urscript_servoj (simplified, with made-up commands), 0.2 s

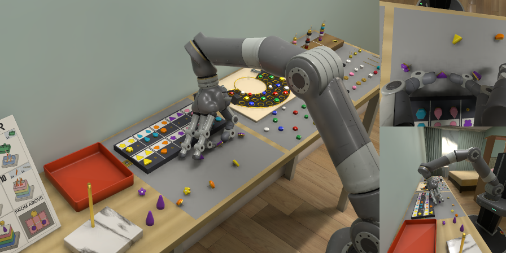R joints 28 38 -2 75 -33 113 -135, 529 -252 10, -34 24 -91, 40 91 9, 27, tips 0 -26 158, 30 125 157, 0 24 161, -30 122 160. Torso joints 505. Base. Camera 217 899 939, 27 -76 -59, -93 -37 5
servoj([0.4867, 0.6551, -0.0434, 1.3048, -0.5815, 1.9646, -2.3562])
rq_move(209)
set_thumb([0.000, -0.026, 0.158])
set_index([0.030, 0.125, 0.157])
set_middle([0.000, 0.024, 0.161])
set_ring([-0.030, 0.122, 0.160])
set_torso([0.505])
set_base([0.000, 0.000, 0.0000])

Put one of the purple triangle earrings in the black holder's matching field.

servoj([0.4870, 0.6552, -0.0428, 1.3091, -0.5767, 1.9548, -2.3517])
set_ring([-0.030, 0.125, 0.156])
set_base([0.000, 0.000, 0.0003])
